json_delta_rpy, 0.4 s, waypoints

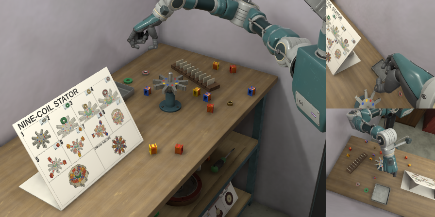R 494 -477 1069, 8 16 -98, 90 -43 0, 17, tips 16 24 108, 17 69 107, 6 44 71, -9 40 63, -21 39 57. Base. Camera 895 1049 1858, -25 -80 -55, -95 30 -1

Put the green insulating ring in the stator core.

{"arm": {"position": {"x": 7.6, "y": -122.3, "z": -88.1}, "rotation": {"roll": 4.5, "pitch": -2.3, "yaw": -13.2}, "grip": 0.32, "thumb": {"thumb_x": -0.4, "thumb_y": -8.9, "thumb_z": -0.8}, "index": {"index_x": -1.6, "index_y": 9.4, "index_z": 0.1}, "middle": {"middle_x": 0.0, "middle_y": 0.1, "middle_z": 3.0}, "ring": {"ring_x": 0.0, "ring_y": 0.0, "ring_z": 2.6}, "little": {"little_x": -0.4, "little_y": 0.0, "little_z": 2.6}}}
